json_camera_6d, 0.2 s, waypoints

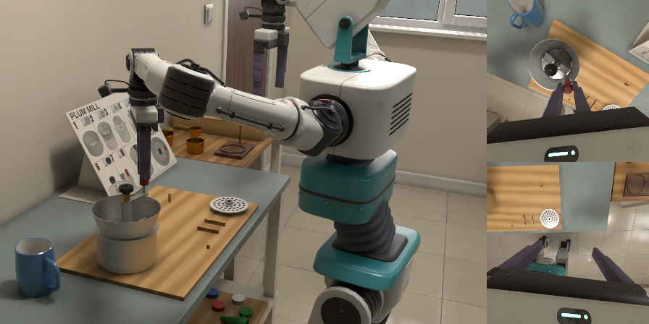R 72 -211 1694, -5 94 34, 48 -28 83, 128. L -233 23 1406, -5 94 34, -28 -34 90, 24. Base. Camera 738, 5 -94 -34
{"right": {"position": [0.072, -0.211, 1.694], "rotation": [-0.873, -0.205, 0.442, 0.485, -0.279, 0.829], "gripper": 0.128}, "left": {"position": [-0.233, 0.023, 1.406], "rotation": [-0.960, 0.051, -0.276, -0.276, -0.343, 0.898], "gripper": 0.024}, "base": [0.000, 0.000, 0.000]}

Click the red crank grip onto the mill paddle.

{"right": {"position": [0.072, -0.211, 1.694], "rotation": [-0.873, -0.204, 0.442, 0.485, -0.279, 0.829], "gripper": 0.128}, "left": {"position": [-0.232, 0.024, 1.408], "rotation": [-0.961, 0.055, -0.273, -0.275, -0.345, 0.898], "gripper": 0.001}, "base": [0.000, 0.000, 0.000]}
